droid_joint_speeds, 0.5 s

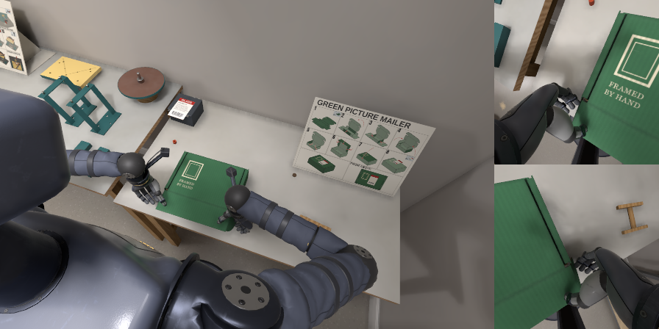R joints 42 43 -82 121 46 -87 136, 329 -110 66, -29 49 -82, 43 -70 -57, 55, tips 15 12 124, 21 82 126, 4 82 126, -12 83 122, -28 84 109. L joints 35 49 -75 123 45 -87 132, 324 145 67, -28 -50 -82, -40 -72 57, 42, tips 15 -18 124, 21 -76 126, 4 -74 125, -13 -70 122, -28 -72 109. Torso joints 809. Base. Camera 81 -221 885, 51 13 -85, 32 -95 4

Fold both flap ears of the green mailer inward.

[0.00, -0.01, 0.00, 0.00, -0.01, -0.01, 0.01, 0.44, 0.000, 0.000, 0.000, 0.000, 0.000, 0.000, 0.000, 0.000, 0.000, 0.000, 0.000, 0.000, 0.000, 0.000, 0.000, -0.01, -0.01, -0.01, 0.01, -0.02, -0.01, 0.02, 0.47, -0.001, 0.012, 0.000, 0.000, -0.014, 0.000, 0.000, -0.009, 0.000, 0.000, -0.011, 0.000, 0.000, -0.009, 0.000, 0.000, 0.000, 0.000, 0.000]
